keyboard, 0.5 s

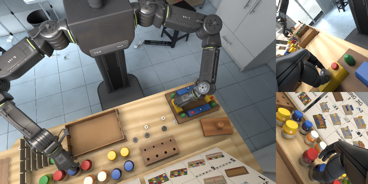R -316 771 13, 1 100 0, 59 -1 -81, 34, tips 12 16 104, 20 62 105, 5 63 105, -9 34 56, -18 33 50. L 231 810 320, 0 100 0, 98 0 21, 7, tips 14 -26 104, 13 -53 105, 5 -38 53, -8 -35 47, -18 -35 42. Base. Camera 845, -1 90 44, 100 1 0

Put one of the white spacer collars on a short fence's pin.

L> f10 x7
